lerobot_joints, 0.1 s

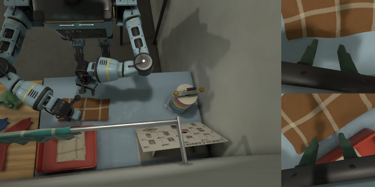R joints 112 20 -98 78 93 -76 -96, 554 -73 78, -5 9 -99, 43 90 6, 45. L joints 110 15 -101 113 67 -82 76, 412 2 75, 21 -3 -98, -42 -91 -6, 44. Torso joints 404. Base. Camera 831 164 1106, -35 14 -93, 12 99 10
{"right_j1.pos": 111.8, "right_j2.pos": 19.7, "right_j3.pos": -98.2, "right_j4.pos": 78.4, "right_j5.pos": 92.7, "right_j6.pos": -76.4, "right_j7.pos": -96.3, "right_grip.pos": 41, "left_j1.pos": 110.1, "left_j2.pos": 15.3, "left_j3.pos": -100.7, "left_j4.pos": 113.3, "left_j5.pos": 66.6, "left_j6.pos": -81.8, "left_j7.pos": 76.2, "left_grip.pos": 40, "t1.pos": 404.3, "forward.pos": 0.0, "left.pos": 0.0, "turn_left.pos": 0.0}

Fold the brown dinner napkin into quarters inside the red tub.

{"right_j1.pos": 110.7, "right_j2.pos": 15.3, "right_j3.pos": -98.3, "right_j4.pos": 72.7, "right_j5.pos": 93.1, "right_j6.pos": -78.5, "right_j7.pos": -105.0, "right_grip.pos": 41, "left_j1.pos": 107.8, "left_j2.pos": 13.6, "left_j3.pos": -100.0, "left_j4.pos": 110.2, "left_j5.pos": 64.1, "left_j6.pos": -81.4, "left_j7.pos": 82.6, "left_grip.pos": 40, "t1.pos": 404.3, "forward.pos": 0.0, "left.pos": 0.0, "turn_left.pos": 0.0}
